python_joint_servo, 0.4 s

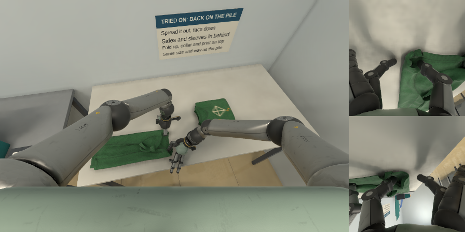R joints 52 25 -105 77 -31 9 -56, 382 24 20, -19 61 -77, -98 -20 8, 44, tips 0 -32 145, 23 103 129, 0 31 146, -23 103 129. L joints 59 -2 -97 35 -67 -18 139, 545 70 19, -2 14 -99, -98 -20 0, 44, tips 0 31 145, 23 -102 129, 0 -30 146, -23 -102 129. Torso joints 933. Base. Head 0 57. Camera 125 -1 846, 54 0 -84, 0 -100 0
right.servo_j([0.900, 0.437, -1.829, 1.351, -0.549, 0.149, -0.972])
right.gripper.move(0.044)
right.move_thumb(0.000, -0.032, 0.145)
right.move_index(0.023, 0.103, 0.129)
right.move_middle(0.000, 0.031, 0.146)
right.move_ring(-0.023, 0.103, 0.129)
left.servo_j([1.030, -0.039, -1.700, 0.609, -1.166, -0.321, 2.426])
left.gripper.move(0.044)
left.move_thumb(0.000, 0.031, 0.145)
left.move_index(0.023, -0.102, 0.129)
left.move_middle(0.000, -0.030, 0.146)
left.move_ring(-0.023, -0.102, 0.129)
torso.move(0.933)
base.move(0.000, 0.000, 0.000)
head.move(-0.001, 1.000)

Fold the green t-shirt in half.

right.servo_j([0.899, 0.430, -1.830, 1.342, -0.552, 0.153, -0.971])
right.gripper.move(0.043)
right.move_thumb(0.000, -0.030, 0.145)
right.move_middle(0.000, 0.028, 0.146)
right.move_ring(-0.023, 0.102, 0.129)
left.servo_j([1.028, -0.041, -1.701, 0.600, -1.160, -0.318, 2.419])
left.gripper.move(0.042)
left.move_thumb(0.000, 0.029, 0.145)
left.move_middle(0.000, -0.027, 0.146)
